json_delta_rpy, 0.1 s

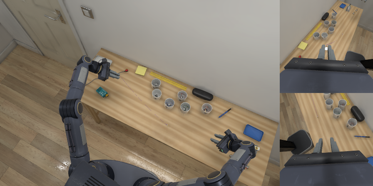R 450 -440 242, 31 53 -79, 87 -50 0, 26. L 643 214 332, 19 -73 -66, -97 -25 0, 9. Camera 60 -153 1502, 39 15 -91, 29 -96 -4

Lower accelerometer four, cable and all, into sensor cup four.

{"left": {"position": {"x": 0.5, "y": -3.2, "z": 18.8}, "rotation": {"roll": -0.9, "pitch": -0.2, "yaw": 0.8}, "grip": 0.06}}
